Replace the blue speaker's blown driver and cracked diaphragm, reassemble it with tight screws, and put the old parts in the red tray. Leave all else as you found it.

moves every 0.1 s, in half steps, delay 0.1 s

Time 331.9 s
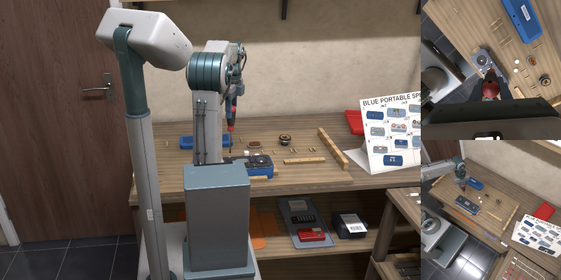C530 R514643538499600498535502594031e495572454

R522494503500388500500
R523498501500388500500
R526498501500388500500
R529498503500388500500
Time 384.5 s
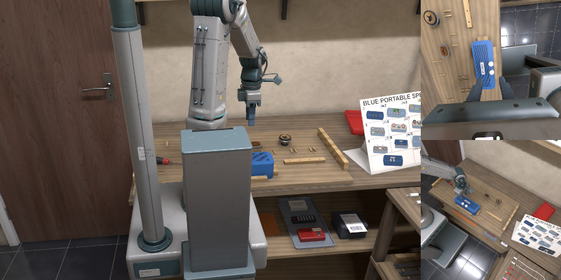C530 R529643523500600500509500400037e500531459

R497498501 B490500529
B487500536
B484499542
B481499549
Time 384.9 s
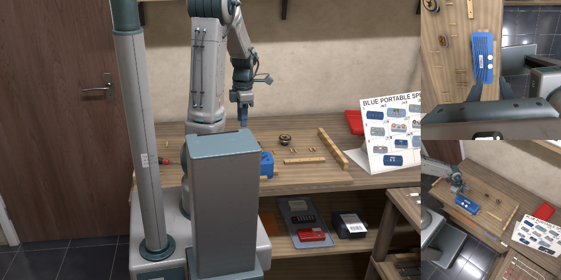C530 R521643521500600500518500402037e498531455

B479499554
B478499559
R500500500 B476499565
B474498570
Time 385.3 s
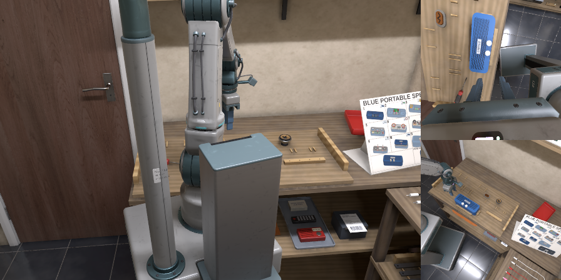C530 R507643515500600500535500406037e496531447

B472498574
B470498577
R500500500 B469498579
B469498582
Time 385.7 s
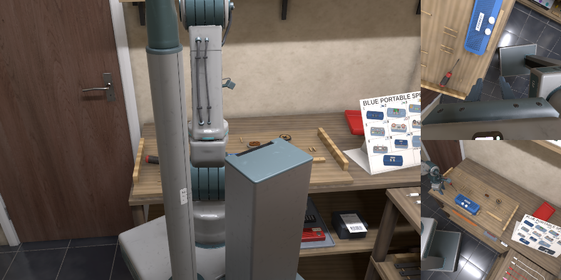C530 R491643504500600500555500416037e495531435

B469497584
B469497584
B469497583
B469497581
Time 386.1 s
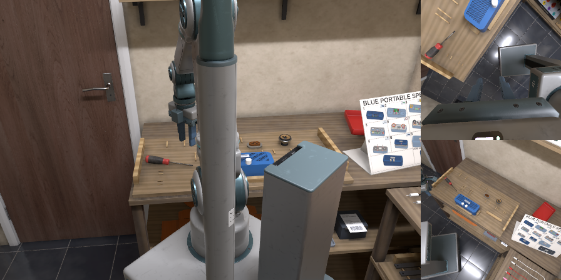C530 R473643485500600500576500435037e498531418

B469497580
B470497577
B471498573
B473498570
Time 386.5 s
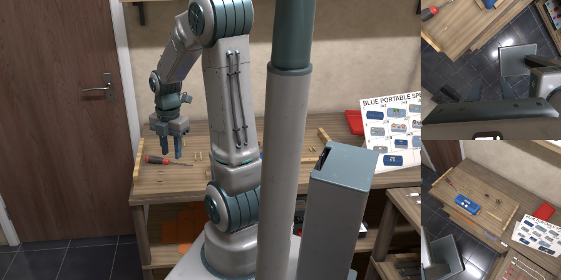C530 R465643468500600500588500453037e502531409

B475498567
B477498563
B479498556
B481498550
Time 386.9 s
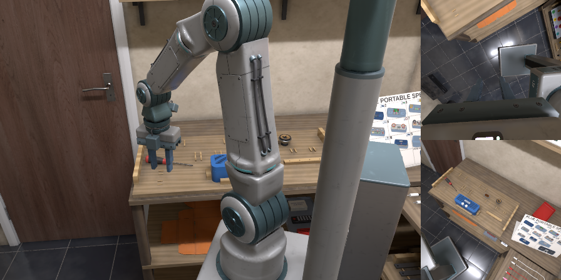C530 R460643449500600500596500473037e510531398

B483499543
B486499536
R501500503 B489499530
B491499525
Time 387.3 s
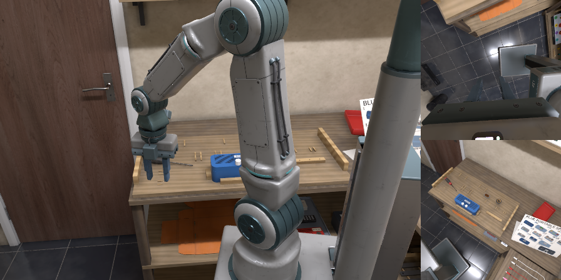C530 R460643439500600500599500484037e515531394

B494499517
R502500501 B497499509
B499499501
B498499495
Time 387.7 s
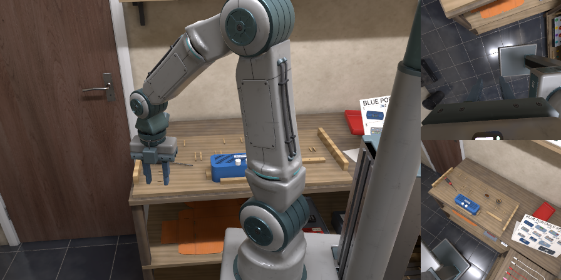C530 R460643436500600500599500487037e516531393

B496499487
B493499479
B491499471
B489500464
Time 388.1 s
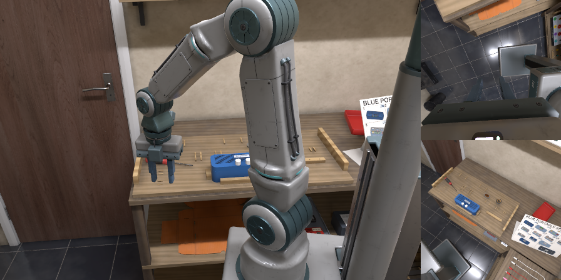C530 R465643440500600500598500482037e519531394

B486500457
B484500451
R502500501 B482500444
B481500437
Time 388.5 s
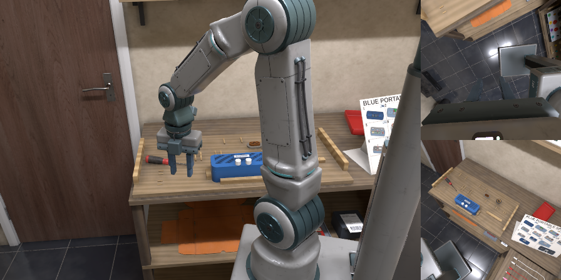C530 R480643448500600500595500470037e528531396

B479501431
R502498501 B477501425
B476502421
B474502417
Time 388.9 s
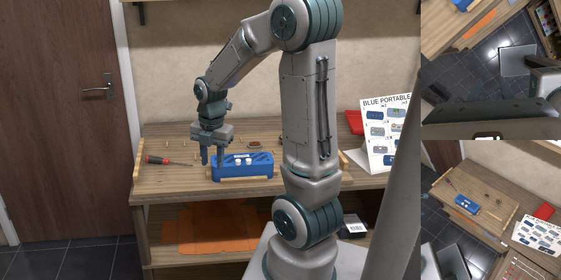C530 R503643457500600500588500452037e540531397

B473502414
B472503412
B472503409
B471503408
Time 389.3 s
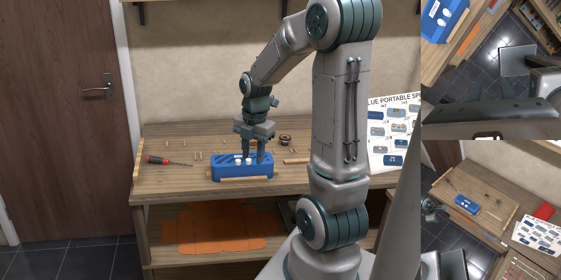C530 R530643462500600500576500435037e551531395

B470503409
B470504408
B470504409
B471504411
